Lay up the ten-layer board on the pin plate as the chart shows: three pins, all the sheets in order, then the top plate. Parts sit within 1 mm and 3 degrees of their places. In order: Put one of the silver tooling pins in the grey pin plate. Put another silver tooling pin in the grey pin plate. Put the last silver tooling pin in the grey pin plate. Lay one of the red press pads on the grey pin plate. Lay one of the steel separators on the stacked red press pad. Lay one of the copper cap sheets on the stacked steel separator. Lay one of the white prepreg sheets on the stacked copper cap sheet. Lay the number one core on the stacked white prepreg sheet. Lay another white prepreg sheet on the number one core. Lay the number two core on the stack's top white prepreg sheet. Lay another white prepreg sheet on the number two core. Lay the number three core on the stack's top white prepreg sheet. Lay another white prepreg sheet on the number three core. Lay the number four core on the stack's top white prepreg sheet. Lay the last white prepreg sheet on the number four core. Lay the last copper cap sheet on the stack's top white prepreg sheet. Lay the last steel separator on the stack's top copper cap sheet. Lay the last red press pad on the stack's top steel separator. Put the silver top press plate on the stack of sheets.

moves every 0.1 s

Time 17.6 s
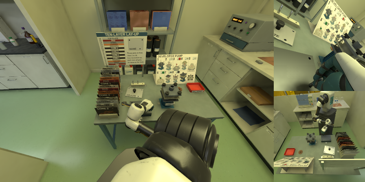C546 R518654353518597516549477584000t516543624i521554625m503557626r487550622l473552609e559629276 E448546

Rt499494500i500506501m501503499r500510500l499507500
Rt499487500i500510500m500507499r500514500l500513500
Rt499486501i500511501m501507499
Rr500507500l501508500
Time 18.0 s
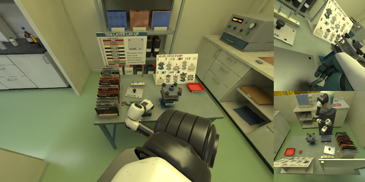C546 R518655353518597515549478584019t515531624i521564625m504564625r487564622l472565609e559629276 E448546

Rt500496500i500502500m500502500
Rr500501500l500502500
R499496500
R498484500
